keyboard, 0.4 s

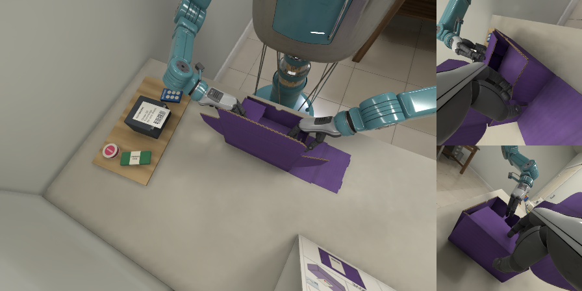R -7 575 325, 29 95 -15, 85 -32 -42, 33, tips 15 14 125, 15 81 125, 6 44 74. L 199 600 226, -20 92 -34, 87 0 -49, 20, tips 15 -29 124, 21 -64 126, 4 -65 125. Base. Camera 657, -10 93 37, 99 10 0

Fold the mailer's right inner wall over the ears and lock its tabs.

R> x1 L> d20 r5 w26 i2 l1
